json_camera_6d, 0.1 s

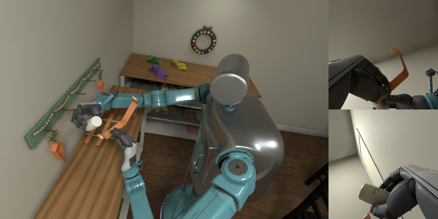R -249 52 607, 44 63 -64, -71 -20 -68, 28, tips 15 21 124, 21 66 125, 4 63 125. L -180 83 660, -67 -73 14, -50 59 63, 0, tips 14 -42 123, 20 -52 124, 3 -51 125. Base. Camera 825, 14 -77 -62
{"right": {"position": [-0.249, 0.052, 0.607], "rotation": [0.555, -0.752, -0.357, -0.706, -0.199, -0.679], "gripper": 0.028, "thumb": [0.015, 0.021, 0.124], "index": [0.021, 0.066, 0.125], "middle": [0.004, 0.063, 0.125]}, "left": {"position": [-0.180, 0.083, 0.660], "rotation": [0.546, -0.355, 0.759, -0.500, 0.589, 0.635], "gripper": 0.000, "thumb": [0.014, -0.042, 0.123], "index": [0.020, -0.052, 0.124], "middle": [0.003, -0.051, 0.125]}, "base": [0.000, 0.000, 0.000]}

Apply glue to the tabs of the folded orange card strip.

{"right": {"position": [-0.260, 0.055, 0.627], "rotation": [0.731, -0.600, -0.325, -0.570, -0.275, -0.775], "gripper": 0.014, "thumb": [0.016, 0.031, 0.122], "index": [0.021, 0.061, 0.124], "middle": [0.004, 0.060, 0.124]}, "left": {"position": [-0.179, 0.083, 0.660], "rotation": [0.548, -0.353, 0.759, -0.502, 0.586, 0.636], "gripper": 0.000, "thumb": [0.019, -0.075, 0.105], "index": [0.019, -0.028, 0.111], "middle": [0.005, -0.036, 0.115]}, "base": [0.000, 0.000, 0.000]}
